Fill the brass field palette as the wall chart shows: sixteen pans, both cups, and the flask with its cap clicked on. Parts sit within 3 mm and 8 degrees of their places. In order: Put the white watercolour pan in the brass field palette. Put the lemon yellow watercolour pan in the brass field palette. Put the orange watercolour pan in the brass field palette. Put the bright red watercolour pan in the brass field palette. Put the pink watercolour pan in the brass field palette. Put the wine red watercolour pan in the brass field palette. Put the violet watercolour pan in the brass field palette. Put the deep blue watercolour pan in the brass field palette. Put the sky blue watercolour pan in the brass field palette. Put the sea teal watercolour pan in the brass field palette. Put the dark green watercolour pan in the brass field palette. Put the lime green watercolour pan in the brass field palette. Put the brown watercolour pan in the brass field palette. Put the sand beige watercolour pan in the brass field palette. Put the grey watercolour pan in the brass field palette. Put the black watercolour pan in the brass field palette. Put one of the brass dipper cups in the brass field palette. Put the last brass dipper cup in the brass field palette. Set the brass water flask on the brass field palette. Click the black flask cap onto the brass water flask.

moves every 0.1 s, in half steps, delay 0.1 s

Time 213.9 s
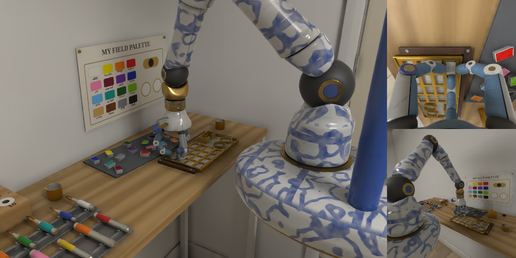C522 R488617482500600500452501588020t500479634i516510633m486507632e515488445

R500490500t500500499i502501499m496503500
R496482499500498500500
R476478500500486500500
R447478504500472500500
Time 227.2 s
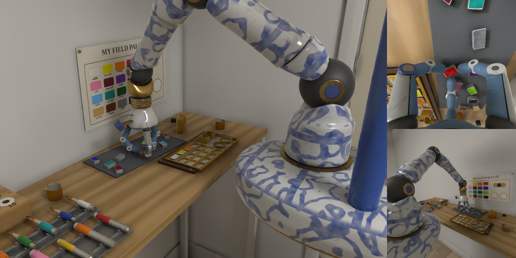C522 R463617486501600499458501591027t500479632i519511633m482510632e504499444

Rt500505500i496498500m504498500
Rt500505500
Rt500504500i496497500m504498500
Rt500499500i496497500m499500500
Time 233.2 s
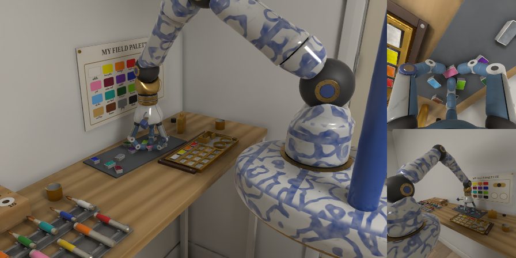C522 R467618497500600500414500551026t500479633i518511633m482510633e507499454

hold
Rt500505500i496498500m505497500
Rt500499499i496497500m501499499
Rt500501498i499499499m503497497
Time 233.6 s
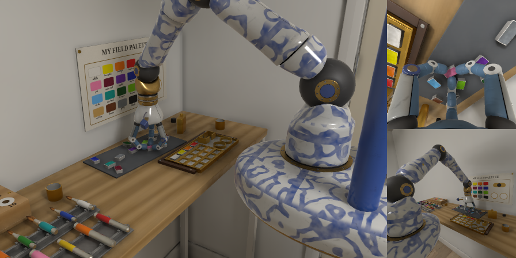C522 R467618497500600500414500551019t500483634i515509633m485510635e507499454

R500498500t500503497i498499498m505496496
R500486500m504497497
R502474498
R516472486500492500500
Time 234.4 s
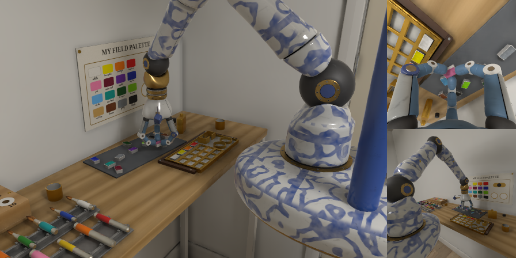C522 R476611489500600501406499534018t500482633i514508632m485510634e514490451

R579500440500456498500
R562506451498466498500
R544512465498476498500
R523510481498486500500m503495497
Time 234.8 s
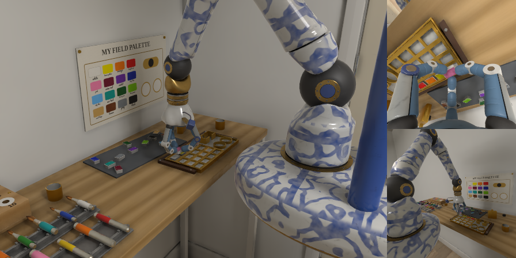C522 R491612477500600501400500506018t500482633i514508632m486510634e524481448

hold
hold
hold
R502514502500504498500
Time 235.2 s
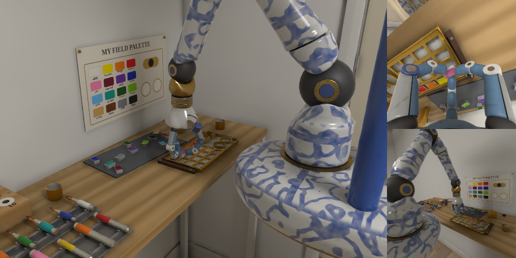C522 R493613476500600500400500502018t500482633i514508632m485509634e525480449

R502528502500508498500t500502499i500499500m503496498
R500524502498506498500t500501500i500499500m501499499
R500512500t500499500i501500500m499500500
R502506500t500498500i501501500m499501500
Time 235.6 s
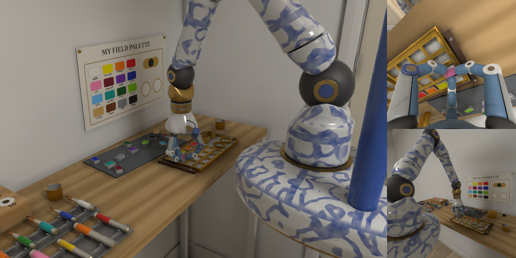C522 R493617476501600499400501505018t500482633i514508632m485509634e522483450

Rt500497500i502502500m498501500
Rt500498500m497502500
R500498500i502501500m496502501
R500490500t500499500i502501500m496502501
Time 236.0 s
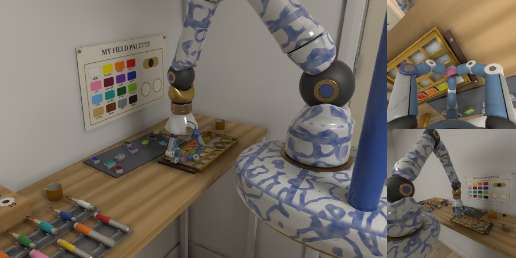C522 R493617476501600499400501505023t500479633i516509632m484510633e521483451

R498482500
R483478493500490500500m499500499
R464478486500476500500t500500499i501501500
R443482479500460500500
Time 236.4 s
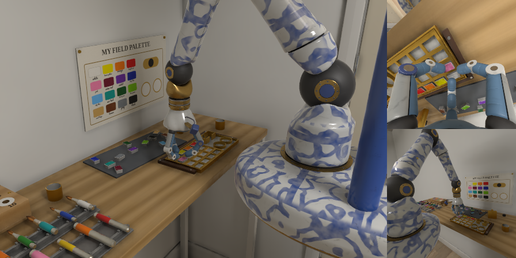C522 R491614475501600499400501500026t500479633i517510632m481512633e523482449

R427488474500450500500i501501501e477512480
R420492471500448500500m500499500e473518481
R418494469500448500500
R420496469500446502500
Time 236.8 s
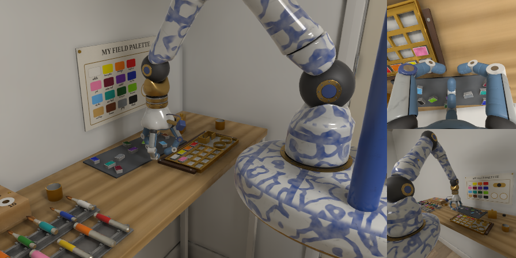C522 R475611470502600500407502464027t500479632i518511633m481511633e519484446

R420500471500446502500
R422502471500448502500
R426504472500450502500
R439508478500460502500
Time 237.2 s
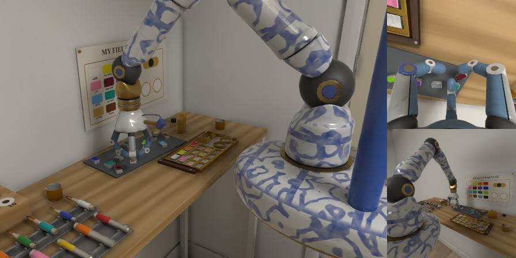C522 R457611463501600500428501430027t500479632i518511633m481510633e512490445

R456510485500472502500
R477506492500484500500
hold
hold
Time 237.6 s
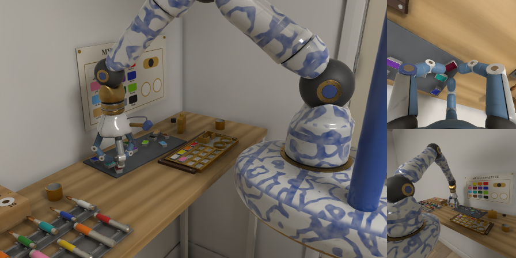C522 R449613461502600500442501418027t500479632i518511633m481510633e507496446

hold
R502512500500502502500
R502524500499502504500
R500524500
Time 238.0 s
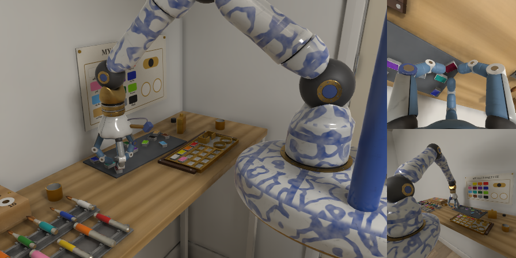C522 R450615460501600500442500419027t500479632i518511633m481510633e507496446

R500516500
R500508500
R500504500t500503500i497498500m503499500
Rt500505500i496497500m505498500
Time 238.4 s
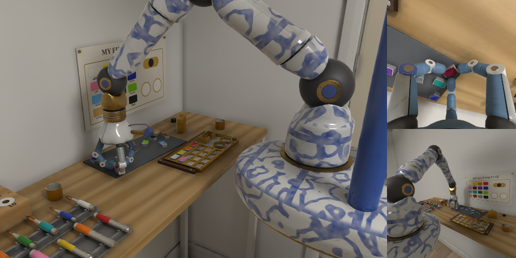C522 R450618461500600500442500419027t500479632i518511633m481510633e506498446

Ri495497500m505498500
Rt500504500i495497500m505497500
Rt500499500i495497500m500499500
Rt500501499i498499498m503498498
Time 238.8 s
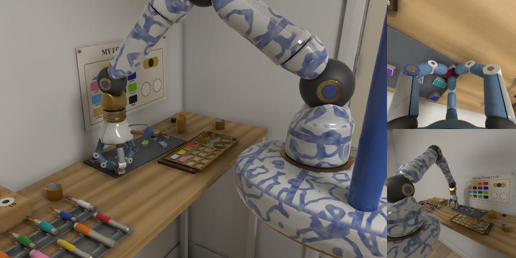C522 R450618460500600500442500419019t500483633i514508634m485510634e506498446

R502500500t500501498i497499497m504497496
R502488500t500503498i498499498m505497497
R504474503500502500500i499499499
R522470512500514500500i499499500m503496498
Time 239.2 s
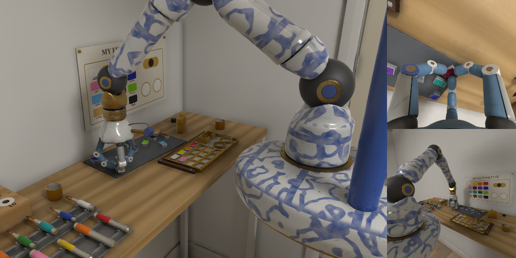C522 R450616460500600500441500419017t500482633i512507632m486510633e506497446

R549476524500528500500
R579482539500546500500
R601486551500558500500
R611492554500564498500
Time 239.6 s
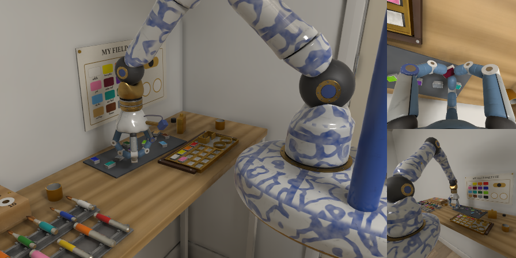C522 R463612467499600500422500437017t500482633i512507632m486510633e513490447

R613496555500566498500
R609500554500564498500
R603502551498560498500
R584508542498550498500
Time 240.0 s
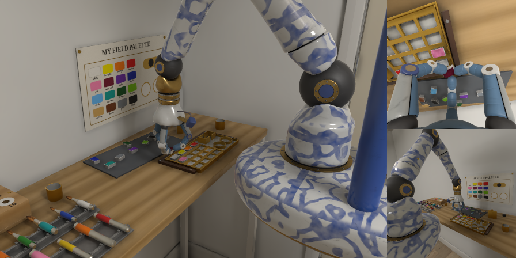C522 R487611478500600501402500480017t500482633i512507632m486510633e523482450

R562512530500536498500e509496509
R532508515500518498500i500499500m502495498
R510502504
hold
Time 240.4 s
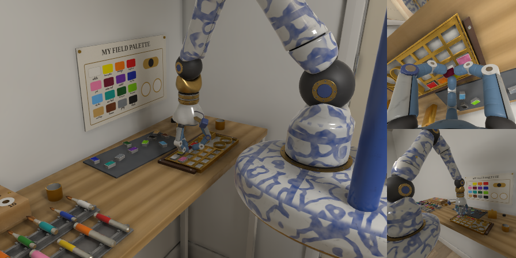C522 R498613483500600500400500502017t500482633i512507632m486509633e526481453

Ri498499499m503496498
R498502500
R498514500
R498526500t500503499i499500500m502497498
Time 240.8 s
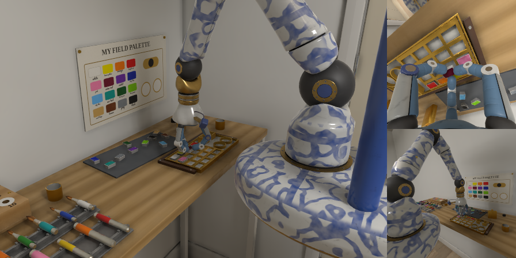C522 R497613483501600500400501502016t500482633i512506632m485509634e526481453

R500524502t500501500i500501500m501499499
R500512502t500499500i501500500m500501500
R500504500t500498500i502501500m499501500
R500502500t500497500i503501500m497501500
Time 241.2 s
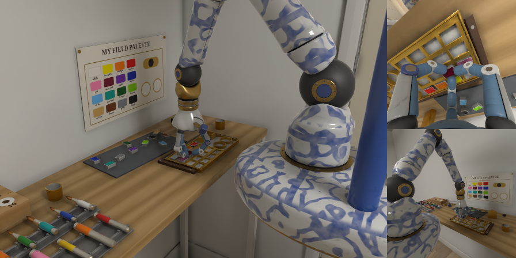C522 R497617484501600500400501502017t500481633i512506632m485510633e524483455

Rt500498500i505503500m497501500
hold
R500490500t500499500i504502500m497501500
R498482500m498501500
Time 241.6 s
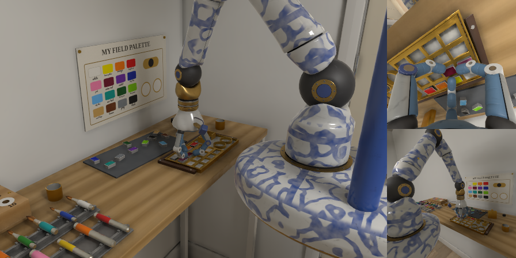C522 R497617484501600500400501502024t500479633i517509632m483511633e523483455

R479478503
R456478509500502500500i501501500
R429482513500504500500m500500499
R406486515500506500500
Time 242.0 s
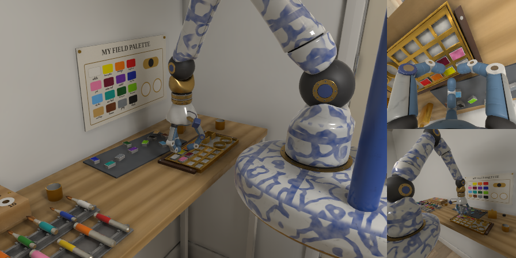C522 R491613485501600500400501503027t500478633i518510632m481511633e524482453

R396492518500506500500
R396496518500506502500
R400500518502506502500
R404502517502506502500
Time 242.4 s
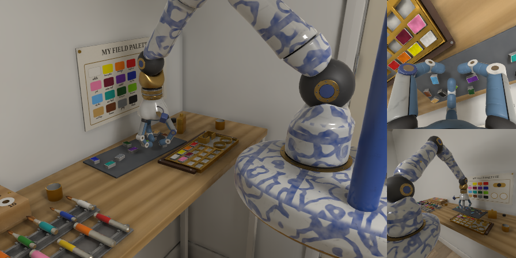C522 R469611489501600500400501508027t500478633i519510632m481511632e514490452

R423508514
R446512510500502502500
R473508506
R491502503
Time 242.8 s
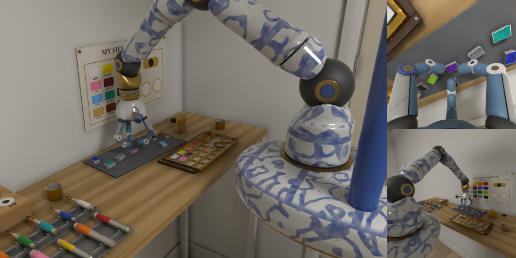C522 R454613491501600500401501510027t500478633i519510632m481511632e506500454

hold
hold
R500512500
R500524500500502500500
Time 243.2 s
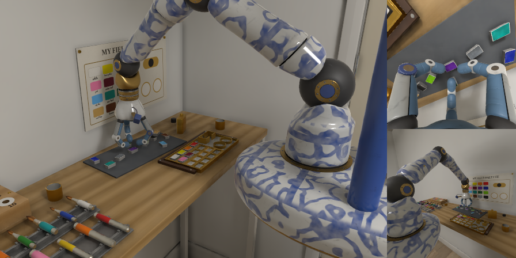C522 R453613492500600500401500510027t500478633i519510632m481511632e506501454

R500524500
R502516500
R502508500
R500504500t500503499i498499500m502499500
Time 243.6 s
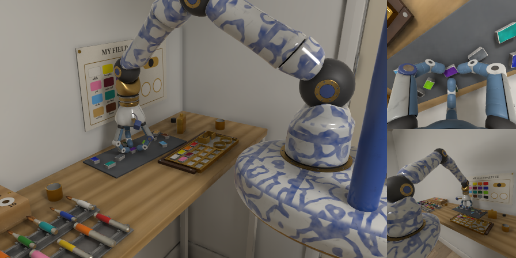C522 R454618492501600500401500511027t500478633i519510632m481511632e504504455

R500502500t500506499i496498500m504497500
hold
Rt500504500i496498500m504497500
Rt500498500i496498500m500499500
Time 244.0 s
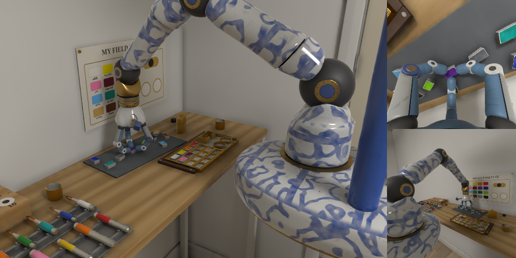C522 R453618492500600500401500511020t500483633i515509632m484510633e504504455

Rt500498500i496498500m500500499
Rt500501499i499500499m503498498
Rt500503499i499500499m504498498
hold
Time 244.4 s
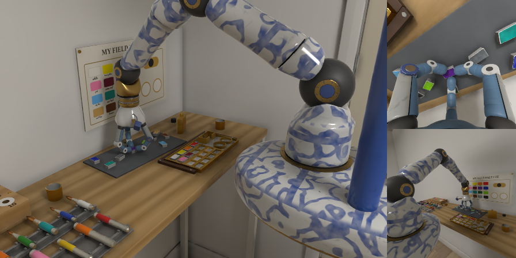C522 R453618492500600500401500511018t500482633i512507632m484509632e504504455

hold
R500498500
R500486500e502494490
R504474501
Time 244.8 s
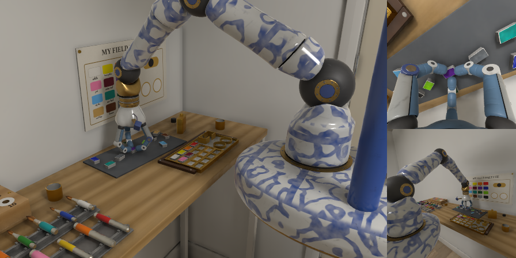C522 R454618492500600500401500511017t500482633i513507632m485510633e504504455

R524472500
R549476500500498500500
R579482500500494500500
R603488500500494500500
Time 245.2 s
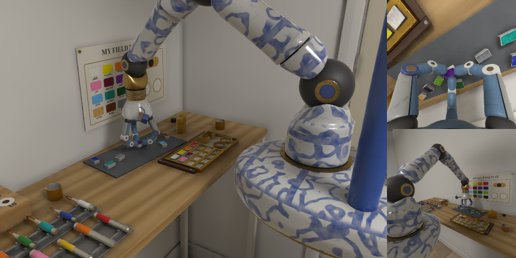C522 R461612492500600500400500510017t500482633i513507632m485510633e508498453

R613492500500494500500
R616494498498494498500
R611498500498494498500m502496498
R607504501500494498500
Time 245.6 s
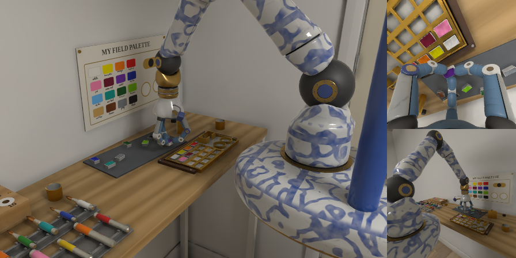C522 R485611491500600500400500505017t500482633i513507632m485510633e520486455

R587508500500494498500
R561510500
R532508501
hold
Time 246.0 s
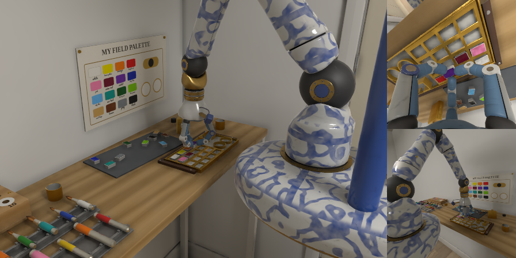C522 R502612491500600500400500502017t500482633i512507632m485510633e529481457

hold
hold
R500514500
R500528500498498498500t500502499m502497499
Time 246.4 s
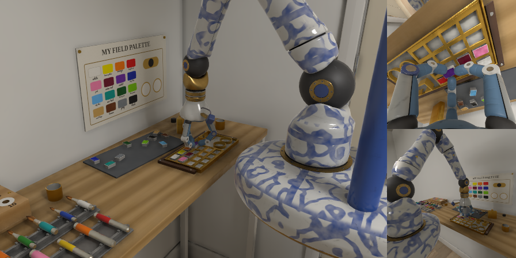C522 R502613491500600500400500502017t500482633i512507632m485510633e529481458

R500526500t500501500m501499500
R500512500t500499500i501500500m499500500
R500504500t500498500i501501500m499501500
Rt500497500i502501500m498501500
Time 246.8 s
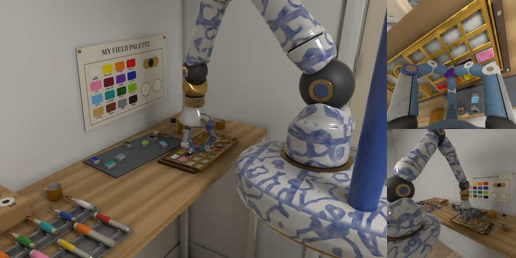C522 R502617491501600499400501501018t500482633i513507632m485510633e526484460

Rt500498500i503502501
R500498500i504502501m498501500
R500490500t500499500m498501500
R496482499500498500500i503501500
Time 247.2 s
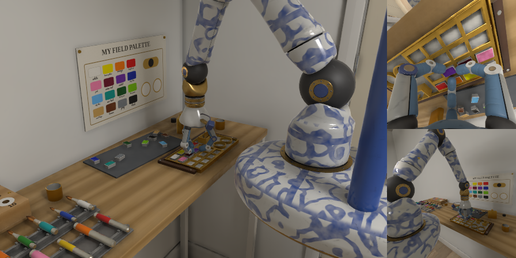C522 R502617491501600499400501501023t500479633i516509632m483511633e526484460

R477478494500488500500i502501500
R451480488500474500500
R420484479500458500500
R399488474500448500500e464518482
